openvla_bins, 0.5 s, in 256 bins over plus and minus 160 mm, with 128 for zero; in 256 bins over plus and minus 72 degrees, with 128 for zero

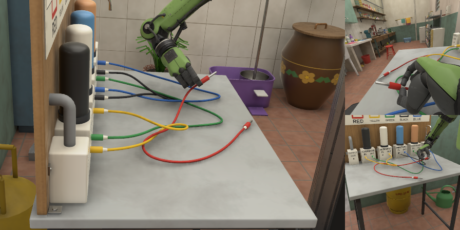R 80 -81 1340, 62 75 24, 2 29 -96, 0, tips 17 37 107, 20 54 108, 7 45 62, -11 43 56. Base. Camera 1317, 9 -91 -41

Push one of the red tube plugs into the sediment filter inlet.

128 128 127 128 128 128 1 128 128 128 128 128 128 128 128 128 128 128 128 165 125 113
